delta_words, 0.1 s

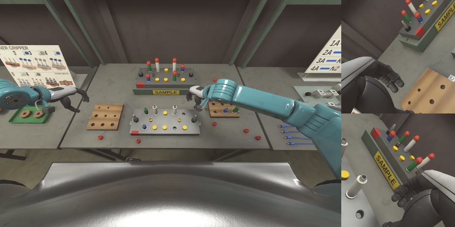R 115 489 349, -4 100 2, -42 -3 91, 40, tips 15 19 125, 24 74 125, 7 74 126. L -421 443 304, 0 100 0, -23 0 -97, 45, tips 15 -16 124, 24 -77 125, 7 -77 125. Base. Head 0 60. Camera 635, 0 87 50, 100 0 0

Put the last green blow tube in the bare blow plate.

R right 52 down 3 away 3 cw 3 tipright 1 close 1t500501500i500500500m500500500 L right 0 close 1t500500500i500500500m500500500
